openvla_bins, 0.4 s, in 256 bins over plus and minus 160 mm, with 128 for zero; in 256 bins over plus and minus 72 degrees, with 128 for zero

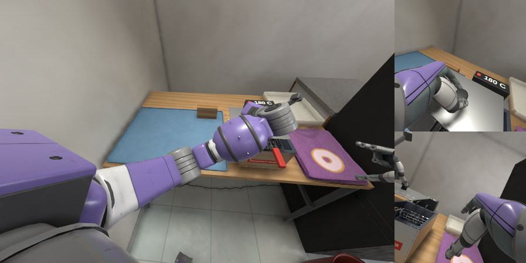R 520 90 416, -13 6 99, 11 -99 8, 64, tips 15 -8 124, 15 99 126, 6 44 75, -10 40 66. L 254 -66 555, 53 17 83, 65 54 -53, 13, tips 16 -28 124, 16 -67 125, 6 -45 62, -10 -43 56. Base. Head 26 45. Camera 613, 0 -71 -71

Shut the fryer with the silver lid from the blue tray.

128 128 128 128 128 128 171 128 128 128 128 128 128 128 128 128 128 128 128 170 137 133 128 128 128 1 128 128 128 128 128 128 128 128 128 128 128 128 128 128 128 128 128
